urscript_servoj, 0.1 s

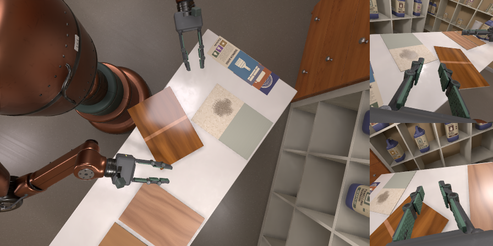R joints -6 42 -28 132 -16 -52 -121, 537 -281 125, 91 6 -40, 3 -100 -9, 40. L joints 9 37 -8 98 -84 58 -64, 541 147 127, 40 -84 -36, -90 -43 2, 40. Torso joints 476. Camera 572 -123 949, -1 5 -100, 97 25 0
servoj([-0.1063, 0.7317, -0.4883, 2.2978, -0.2841, -0.8995, -2.1065]) # right
rq_move(181) # right
servoj([0.1566, 0.6434, -0.1476, 1.7061, -1.4592, 1.0053, -1.1121]) # left
rq_move(182) # left
set_torso([0.476])

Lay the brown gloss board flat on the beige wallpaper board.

servoj([-0.0927, 0.4816, -0.6312, 2.2940, -0.5526, -1.1908, -2.0609]) # right
servoj([0.1909, 0.6118, -0.2493, 1.7706, -1.6526, 0.9029, -0.8938]) # left
